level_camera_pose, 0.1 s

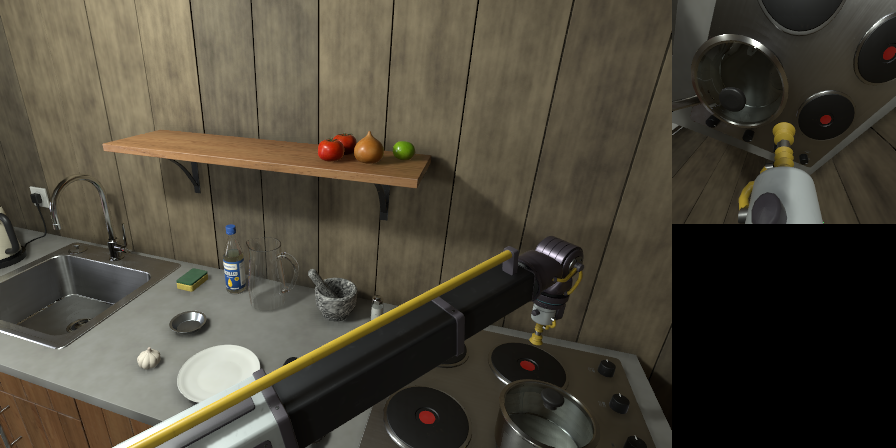R 418 547 675, 0 100 0, -44 0 90, 40. Camera 761, 1 40 92, 100 -2 0
R605637419500600500456500590040

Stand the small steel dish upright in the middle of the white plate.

R600637421
